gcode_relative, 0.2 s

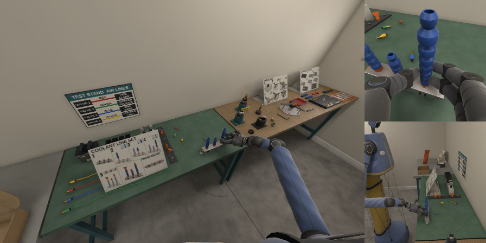R 775 -418 983, 68 46 -57, 54 -84 -3, 17, tips 0 -21 176, 15 19 178, -15 18 178. Camera 138 -18 1760, 75 -8 -66, -11 -99 0

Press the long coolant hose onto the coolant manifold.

G91 G1 X-0.1 Y-0.7 Z0.0 A0.0 B0.0 C0.0 S20.3
M100 (thumb) 0.0 -1.2 0.1
M100 (index) 0.0 3.7 0.6
M100 (middle) 0.0 4.5 0.4
